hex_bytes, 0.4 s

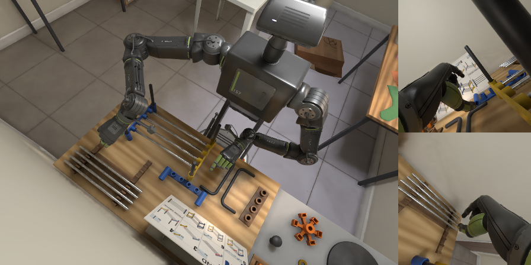R -269 797 349, -35 93 13, -56 -10 -82, 7, tips 15 31 125, 16 63 125, 6 43 74, -10 40 66, -22 39 59. L 176 915 294, -53 64 -56, 44 77 47, 50, tips 15 -3 124, 15 -91 125, 7 -44 74, -10 -41 66, -21 -39 59. Base. Camera 1037, 10 89 45, 99 -11 0

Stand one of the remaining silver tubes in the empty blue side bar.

9B4916C407F579E7E4EE08008008008008008008008008008008008008008008008008008008008008007C4800800800800800800800800800800800800800800800800800800
